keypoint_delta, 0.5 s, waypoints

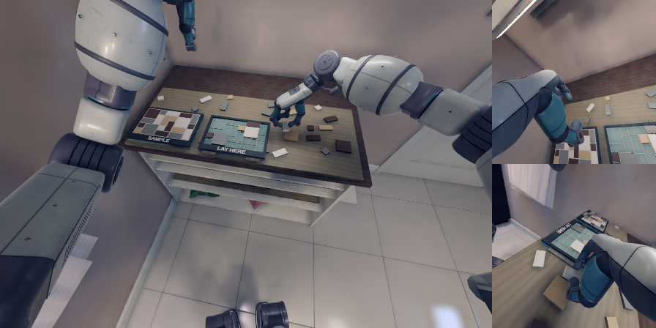R 155 560 551, -3 98 -19, -100 -3 -1, 10, tips 24 35 134, 26 77 136, 9 54 80. L -161 279 620, 0 100 0, 16 0 -99, 33, tips 23 -22 138, 24 -95 140, 9 -54 93. Base. Camera 615, 0 84 55, 100 0 0

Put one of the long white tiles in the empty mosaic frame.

R408496408498505542518507549t500507497i501492497m500501499 L500500499500500497499500506t500500500i500500500m500500500 B500500500
